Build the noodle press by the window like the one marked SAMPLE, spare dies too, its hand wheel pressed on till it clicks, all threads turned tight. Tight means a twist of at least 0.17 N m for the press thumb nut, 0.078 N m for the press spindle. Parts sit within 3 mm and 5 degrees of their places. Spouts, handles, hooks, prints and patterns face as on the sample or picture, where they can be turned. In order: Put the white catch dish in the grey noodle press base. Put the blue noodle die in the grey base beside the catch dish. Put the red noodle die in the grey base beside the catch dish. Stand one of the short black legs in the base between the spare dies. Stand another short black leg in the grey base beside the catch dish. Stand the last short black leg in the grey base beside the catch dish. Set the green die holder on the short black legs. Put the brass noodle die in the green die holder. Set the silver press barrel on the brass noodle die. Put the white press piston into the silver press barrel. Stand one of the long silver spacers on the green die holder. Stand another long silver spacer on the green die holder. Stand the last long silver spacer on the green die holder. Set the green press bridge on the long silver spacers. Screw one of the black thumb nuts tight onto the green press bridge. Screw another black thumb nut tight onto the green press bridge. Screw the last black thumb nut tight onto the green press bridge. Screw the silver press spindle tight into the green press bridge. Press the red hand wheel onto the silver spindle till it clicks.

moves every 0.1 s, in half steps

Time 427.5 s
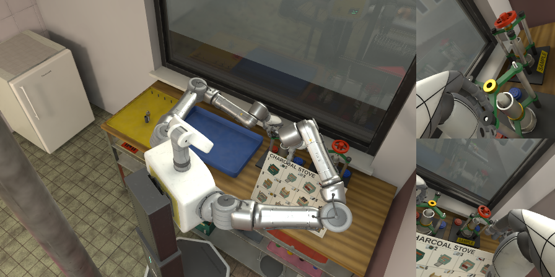C548 R595789491500600500581500558104t509490633i525612635m506613635r489613631e607766400 L586844571499600500403499477020t516466633i526430635m507429635r489457567e479786599

L500496498498598498500t500488497r500500497
L500496498500594500500t500488497r500499497
L500496498500592500500t501487497i499505499r500499497
L500496496500594500500t501487496m500506498r500499497
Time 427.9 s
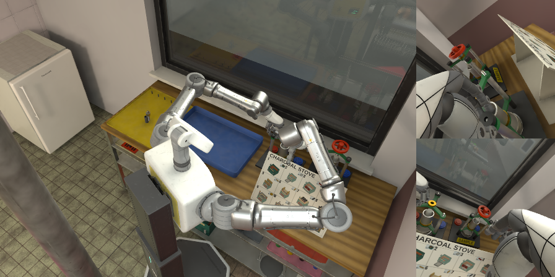C548 R595789490500600500581500558104t509490633i525612635m506613635r489613631e607766400 L587844571499600501410499544020t516467634i526431635m507430635r489456563e479780599

L501496494500596500500t501486496r500499498
L499496494498600500500t501487496r500499498
L499496494498604500500t501486496r500499499
L499496492500604502500t501486496r500499499
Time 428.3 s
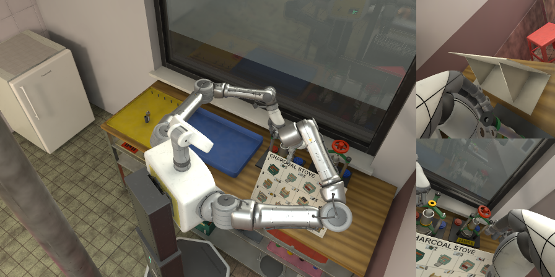C548 R595789491500600500581500558104t509490633i525612635m506613635r489613631e607766400 L587843571501600500461500592020t516467634i525431635m507431635r489454561e493786593

L499496492502604502500t501487497
L499496490502592502500t500494498i500502499m500502499e608498415
L497496490502572502500t500499500i500499500m500499500r500501500e589492425
L497496492502546504500t500499500e561492440
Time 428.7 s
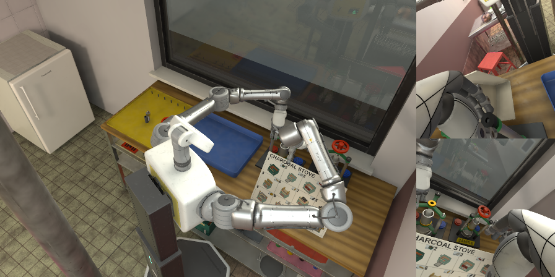C548 R595789491500600500581500558104t509490633i525612635m506613635r489613631e607766400 L587843571502600499524500597022t515470634i526431635m507432635r489454560e511787579

Lt500499499i500498500m500498500
L494498495502506502500t500498499m500498500
Lt500498499i500498500m500497500
Lt500499499i500497500m500497500
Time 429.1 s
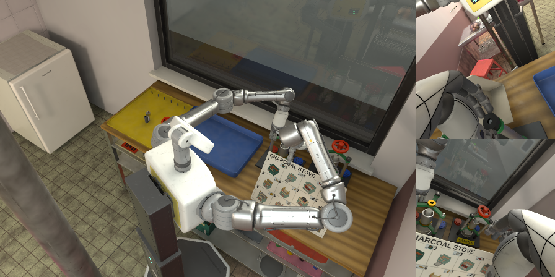C548 R595789490500600500581500558104t509490633i525612635m506613635r489613631e607766400 L587843570501600499533501594027t515473634i526429635m507429635r489455560e514786576

R496498500 L494500499502488502500
L494498499502466502500
L494498501502440500500
L492498501500414498500e416504569
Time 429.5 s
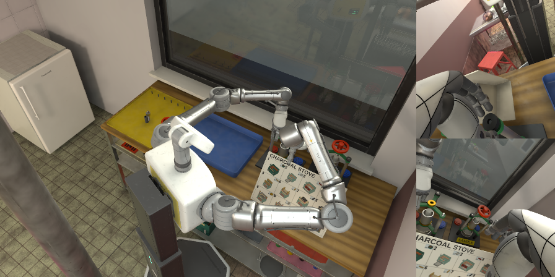C548 R595789490500600500581500558104t509490633i525612635m506613635r489613631e607766400 L588843570500600501510499599031t515474634i526427635m507427635r489455560e508787582

L492498503498400498500t501497499e406500570
L492498501498396498500e403492562
L492500499498398498500t501497500e410480550
L496498500498398498500
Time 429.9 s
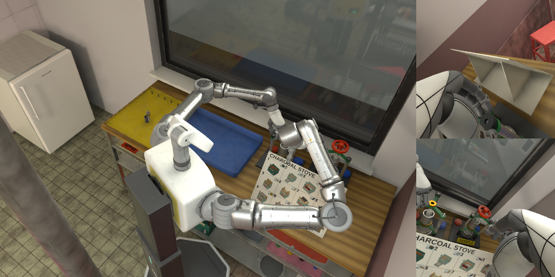C548 R595789490500600500581500558104t509490633i525612635m506613635r489613631e607766400 L587843571500600501441499581028t515472633i526427635m507427635r489455560e488784596

L496498500498402498500t500499500
L496498498500408498500t500501500
L495500493500412498500r500500502e472528513
Re502504500 L497498494500408498500t500502501r500501506e485572506
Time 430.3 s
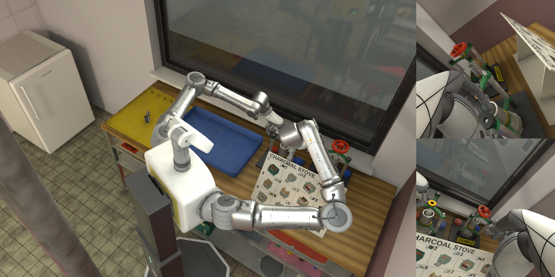C548 R595789490500600500581500558104t509490633i525612635m506613635r489613631e607766400 L586843570499600501403498526028t515471633i526427635m507427635r489455561e478780600

L496500500500400496500i500499501m500499501r500502507
L498498500500396496500r500501506
L498498498500394498500
L498498498502394498500
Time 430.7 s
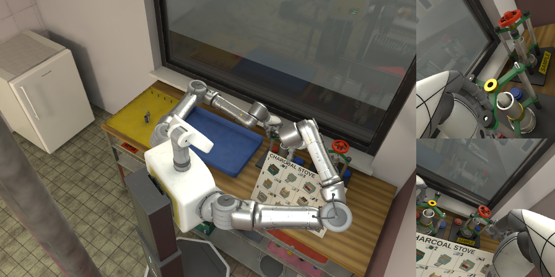C548 R595789491500600500581500558104t509490633i525612635m506613635r489613631e607766400 L586844570500600499411499454031t515473634i526426636m507425636r489456568e482791598

L498498498504400500500t500497500i500503500r500500503e577514462
L498498498504418500500t501495500i500506500
L498496500502446500500t501495500i500501500
L496496500502492500500t500497499i499503499m500503499
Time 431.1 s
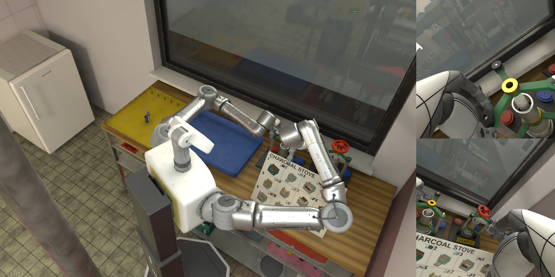C548 R595789490500600500581500558104t509490633i525612635m506613635r489613631e607766400 L587844570501600499450500413026t515468634i526428636m507425636r489456571e494794592

L494498501502534500500t500494498i499504498m500505498r500500498
L494498501502572500500t500490497i499507498m500507498r500500497
L496498500500594500500t500490497i499508498m500507498r500500497e436484533
L498496500500602500500t500491497i499508498m500507498r500500497
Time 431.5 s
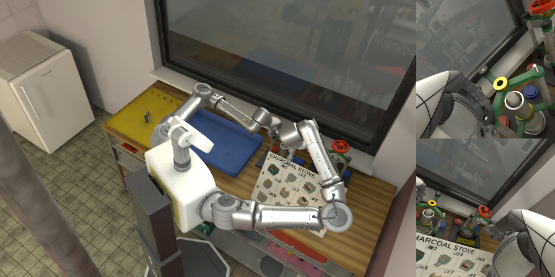C548 R595789490500600500581500558104t509490633i525612635m506613635r489613631e607766400 L586844570499600500418500442021t516465633i526429635m507428635r489456568e485792597

L498496500500604500500t500491497r500500497
L498496498498606498500t500491497r500500497
L498496498498604498500t500490497r500499497
L498496498498598498500t500490497r500499497
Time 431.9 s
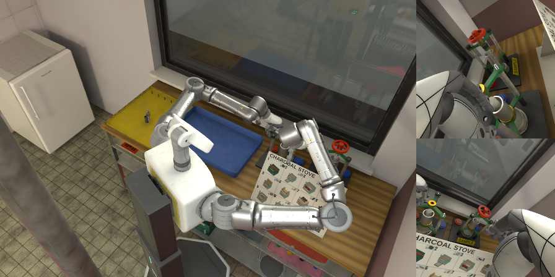C548 R595789491500600500581500558104t509490633i525612635m506613635r489613631e607766400 L586844571499600501401499514020t516466633i526430635m506428635r489456565e477786600

L500496498498594500500t500489497r500499497
L500496496500598500500t500489497i499505499r500499497
L501496494500602500500t500489497
L499496492498604500500t501488497m500504499r500499499
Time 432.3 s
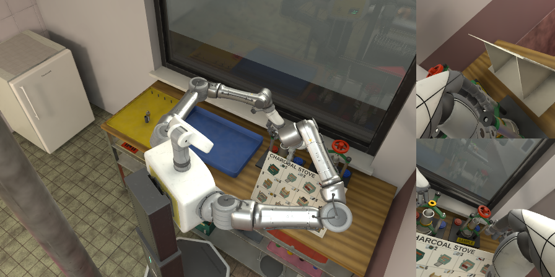C548 R595789491500600500581500558104t509490633i525612635m506613635r489613631e607766400 L587844571500600501434499575020t516467633i525431635m506430635r489454561e485786597

L499496492498606502500t501488497r500499499
L499496492500606502500t501487497e615504428
L499496490502602502500t501489497i500503499m500502499
L497496490502586502500t500495499i500501500m500501500
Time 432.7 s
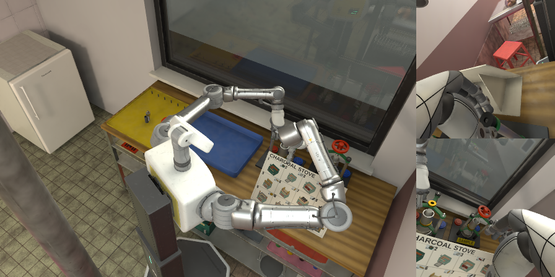C548 R595789491500600500581500558104t509490633i525612635m506613635r489613631e607766400 L587844571501600500503500600021t515468634i525432635m506430635r489454560e505788585

L497496490502562502500t500499500i500499500m500499500r500500501
L497496492502518502500t500499499i500498500m500498500
L494498495502474502500i500498500m500497500
L492500501502434502500t501497499i500498500e446502548
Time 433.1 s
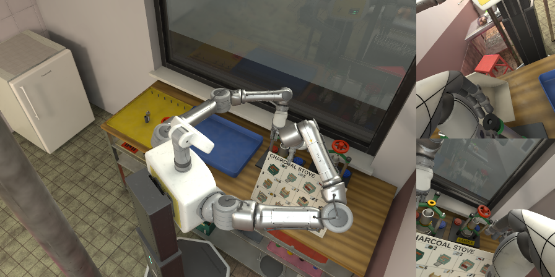C548 R595789490500600500581500558104t509490633i525612635m506613635r489613631e607766400 L588843570501600500519500598028t515474634i525430635m506429635r489454561e510788580

L492500503502408502500t501497499i500497500m500497500
L490498503500398500500m500498500
L490498501500396500500t501496499
L494498499500394500500t501496499e412478547
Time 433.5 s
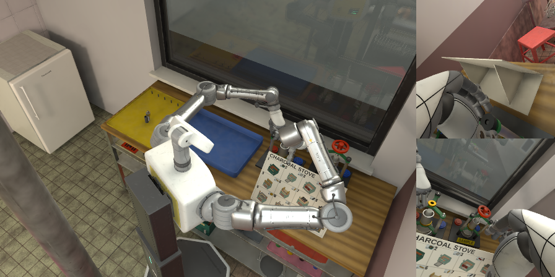C548 R595789490500600500581500558104t509490633i525612635m506613635r489613631e607766400 L587844571500600501453499588029t515473634i525428635m506426635r489454561e491787594

L496500500500394498500
L496498500498400496500t500497500
L494498495498406496500e460504518
Re501504506 L494498495498406498500t500500501e477534508
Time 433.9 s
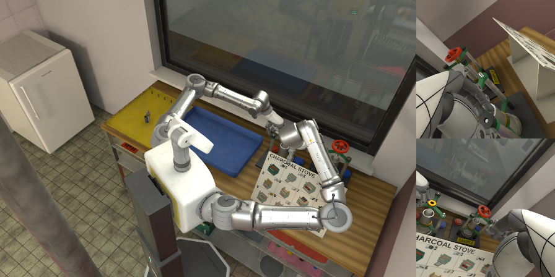C548 R595789490500600500581500558104t509490633i525612635m506613635r489613631e607766400 L586843571499600501406499534026t515470633i525427635m506426635r489454561e478782600

L496500496500400498500t500501500
L498500498500396498500t500502500r500501502
L498500498502396498500
L498498498502396498500
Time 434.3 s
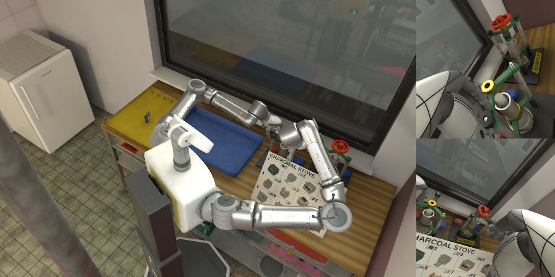C548 R595789490500600500581500558104t509490633i525612635m506613635r489613631e607766400 L586844570499600499407499464028t515471634i525427635m507426635r489454562e481790599

L498496498502394498500t500502501i500498501m500499501r500501503
L498496500502406498500t500498501r500502509e570514463
L496496500504428498500t501496500i500499500r500502508
L496496500504468500500t500497500i500501500m500501500
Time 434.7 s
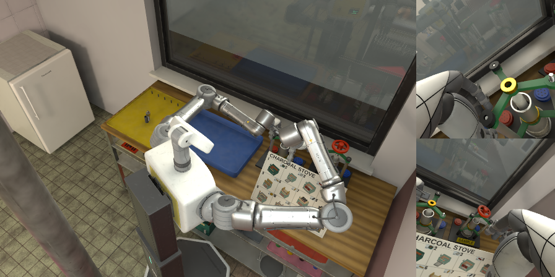C548 R595789490500600500581500558104t509490633i525612635m506613635r489613631e607766400 L586844570500600499448499415029t515470634i526425636m507424636r489457570e493794592

L498496500502512500500t500496499i500504499m500504499r500500501
L498496502502554500500t500492498i499507499m500506498r500500497
L496498502502584498500t501487496i499508498m500508497e438486533
L496498500500600498500t500490497r500500497
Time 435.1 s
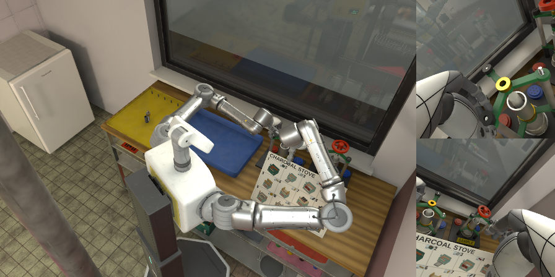C548 R595789490500600500581500558104t509490633i525612635m506613635r489613631e607766400 L586844570500600501424500435021t516466633i525428635m506428635r489457569e487792596

L496496498498604500500t500490497i499507498r500500497
L498496498498604500500t500490497m500506498r500500497
L498496496498604498500t500490497r500500497
L498496496498600498500t500490497r500499497
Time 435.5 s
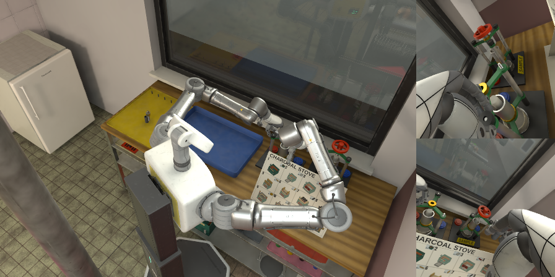C548 R595789491500600500581500558104t509490633i525612635m506613635r489613631e607766400 L586844571499600500400499505021t516466633i525429635m506428635r489457565e477786600

L498496498500594498500t500489497i500505499r500499497
L500496496500592500500t500489497r500499497
L501496494500596500500t500489497
L499496492498602500500t500488497m500504499r500499498
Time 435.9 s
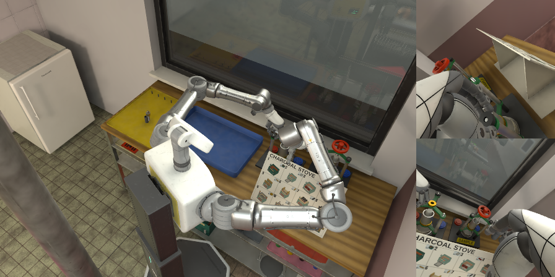C548 R595789490500600500581500558104t509490633i525612635m506613635r489613631e607766400 L586844571500600501420499560021t516467634i525430635m506429635r489455562e483785598

L499496492498606500500t500487496
L499496492500606502500t501487496r500498499
L499498490502604502500t501487496i499503499e615502424
L497496490502598502500t500492498i500501500m500502499e616494416
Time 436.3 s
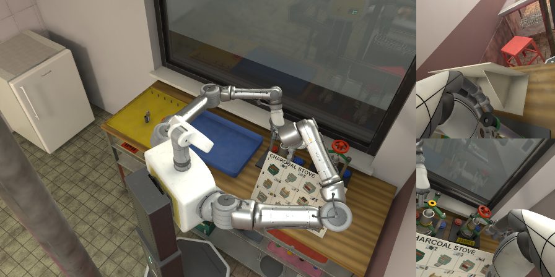C548 R595789491500600500581500558104t509490633i525612635m506613635r489613631e607766400 L587844571502600500491500600021t516468634i525431634m506430635r489453560e501789587

L497496490502578502500t500498500m500499500r500501500e593492424
L497498490502554504500t500499500i500499500
L495498491502528504500t500499500i500498500m500498501
L492498495m500498500
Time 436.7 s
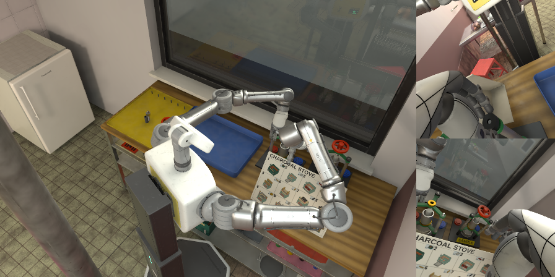C548 R595789490500600500581500558104t509490633i525612635m506613635r489613631e607766400 L587843570501600499532501595027t515473635i525431635m506429635r489454560e514787577

Lt501497499i500498500m500498500
Lt501497499i500498500m500498500
L494500499502492502500m500499500
L494500499502472502500t501496499
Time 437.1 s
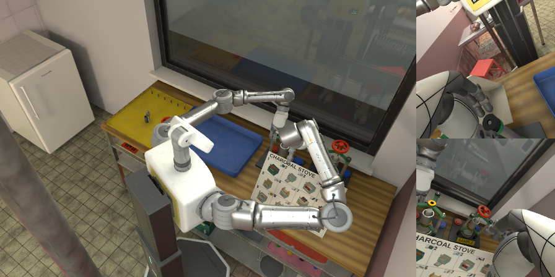C548 R595789490500600500581500558104t509490633i525612635m506613635r489613631e607766400 L587844570500600499531501595030t514474635i525428635m506427635r489454560e514787577

L494500499502448500500t501495498
L492498501502422500500e425506562
L490498503500404500500t501494498e406502570
L490498503498396498500t501493499e398496567
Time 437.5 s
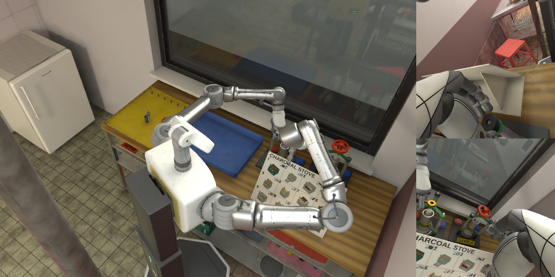C548 R595789490500600500581500558104t509490633i525612635m506613635r489613631e607766400 L587844570500600501490499599030t515474634i525428635m506427635r489454560e499788589

L492498499498396498500e406490554
L494498499500396498500e419476541
L496498498500398498500
L496500498498402498500
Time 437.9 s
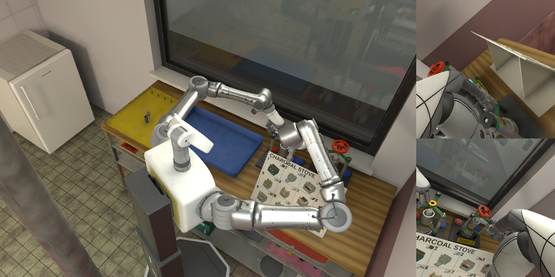C548 R595789490500600500581500558104t509490633i525612635m506613635r489613631e607766400 L586844571499600501419498558025t515469633i525428635m506427635r489454560e482782598

Re502504504 L496498496498406496500t500498500e466514512
Re500498502 L496498496500404496500t500499500
L496500498500400498500
L498498498500396498500t500502501
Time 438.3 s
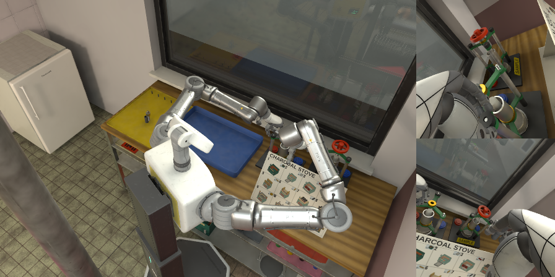C548 R595789490500600500581500558104t509490633i525612635m506613635r489613631e607766400 L586844571499600500400499493025t516468633i525428635m506426635r489454560e478786600

L498500498500394498500t500503501
L498498500502394498500
L496498500502398498500t500500501i500499501m500500501r500502511
L496498500504416500500t500499500i500498500m500499500
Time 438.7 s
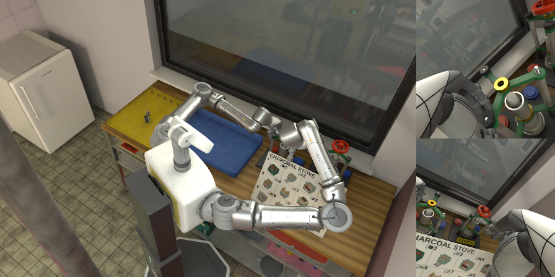C548 R595789490500600500581500558104t509490633i525612635m506613635r489613631e607766400 L586844570501600499432499427028t515471634i526427635m506426635r489456563e489792595

L496498500504442500500t500495499i500501500m500502500r500501508
L496498500504486500500t501491497i499504499m500504498r500499499
L496498500502530500500t501487496i499507499m500506498r500500497
L496498502500568500500t500490497r500500497e451482529
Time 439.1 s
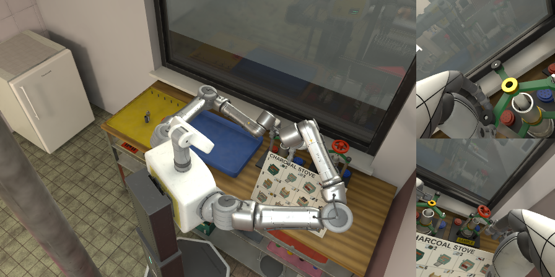C548 R595789490500600500581500558104t509490633i525612635m506613635r489613631e607766400 L586844570500600500443500418021t516465633i525427635m506427634r489456568e492794593

L496496502500592500500t500491498m500505499r500500497
L496496500500602500500t500491498r500500497
L498498500500604500500t500491498i499507499m500506499r500499497
L500498498498604498500t500490497i499507498m500507498r500499497
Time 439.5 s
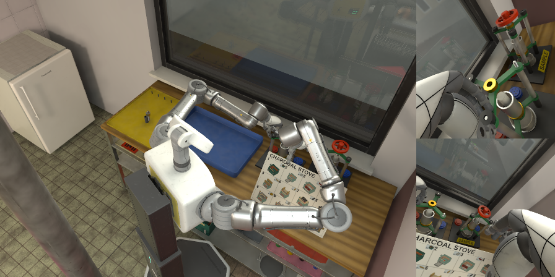C548 R595789491500600500581500558104t509490633i525612635m506613635r489613631e607766400 L586844571499600501403499475020t516465633i525428635m506428635r489456565e479789599

L498498498498604498500t500489497r500499497
L498498498498598500500t500488497r500499497
L500496496500592500500t500488497
L500496496500594500500t500488496i500505499r500499498
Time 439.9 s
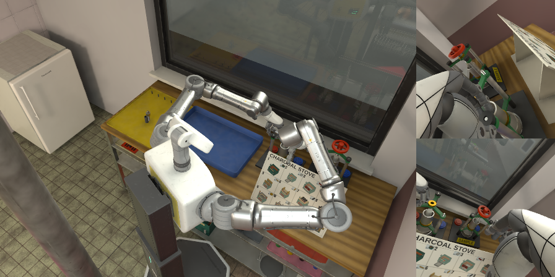C548 R595789491500600500581500558104t509490633i525612635m506613635r489613631e607766400 L586844571500600501410499544020t516466634i525429635m506429635r489454561e479783600

L499498494500600500500t500487496m500504498
L499498492498604500500t500487496m500504499
L499496492498604502500t500487496
L499496490500606502500t500487496e616510430
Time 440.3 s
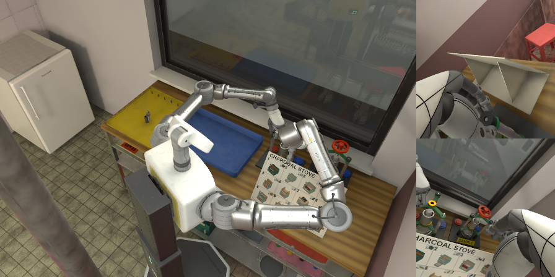C548 R595789491500600500581500558104t509490633i525612635m506613635r489613631e607766400 L587844572501600500462500593020t516466634i526430635m506430635r489454560e493789593

L497498490502606502500t500488497e622498417
L495498489502590502500t500494499i500501500m500501500e605496419
L495496489502568504500t500499500i500499500m500499500e583498427
L495496491502528504500t500499499m500498500e541498460
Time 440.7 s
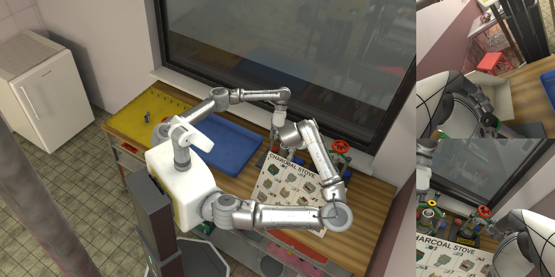C548 R595789490500600500581500558104t509490633i525612635m506613635r489613631e607765400 L587844571502600499525500597022t515470635i526431635m506431635r489454560e511788579

L495498493502482502500t500498499i500498500m500498500e495502506
L494500499502442502500t501496499i500498500m500498500
L492500501502414502500t501497499i500497500m500497500
L490500501500400500500i500498500m500498500e406504568
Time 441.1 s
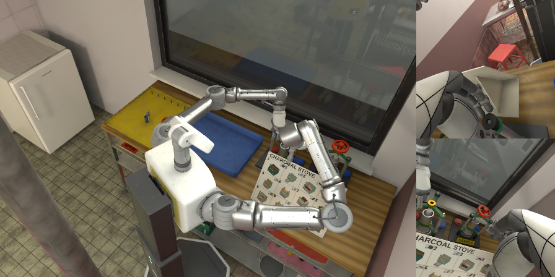C548 R595789490500600500581500558104t509490633i525612635m506613635r489613631e607766400 L588844570500600501492499600028t515473634i526428635m506428635r489454560e502788587

L490500499498396500500t501496499e401492562
L492498499498396500500e412480549
L494500499500398500500t501496499i500501500
L496498500500402498500t501496499
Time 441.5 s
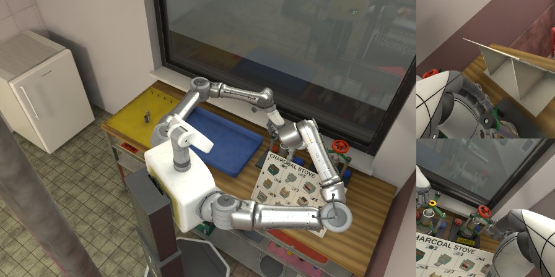C548 R595789490500600500581500558104t509490633i525612635m506613635r489613631e607766400 L587844571499600501427499568027t515470634i526427635m506427635r489454560e484784598

L494498495500406498500
Re502504500 L495498493498408498500e473524511
L496500496500404498500t500499500
L496500500500400498500
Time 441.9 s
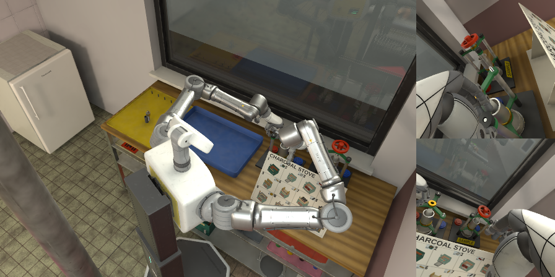C548 R595789490500600500581500558104t509490633i525612635m506613635r489613631e607766400 L586844570499600500400499506024t516468633i526428635m506426635r489454560e477785600

L498498498502398496500t500502501
L498498498502396498500
L498498498502394498500
L498498500502400498500t500500501i500498500m501500500r500503512e577516462
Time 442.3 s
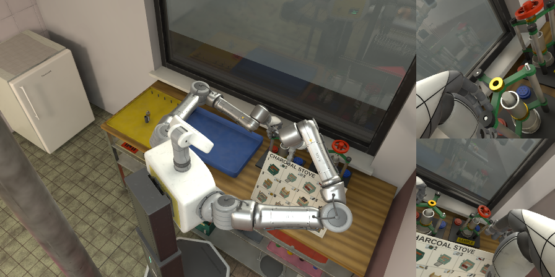C548 R595789490500600500581500558104t509490633i525612635m506613635r489613631e607766400 L586844570500600499422499438027t515470634i526428635m506426635r489454560e486792596

L496498500504418500500
L494496499504448500500t500495499i499501500m500502499r500501508
L496496500502494500500t501490497i499505499m500505498r500499498
L496496502502538500500t501487496i499507499m500507498r500500497
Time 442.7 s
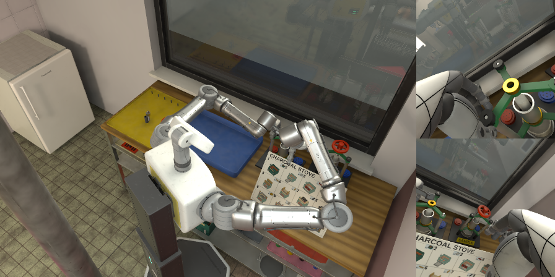C548 R595789490500600500581500558104t509490633i525612635m506613635r489613631e607766400 L586844570500600499451500413025t516467634i526426635m507426635r489456571e494793592

L496496502502574500500t500491497r500500497
L496496500500594498500t500491498i499506499r500500497e436482533
L496496500500604498500t500491498i499507499m500506499
L498496500500604498500t500491497r500499497
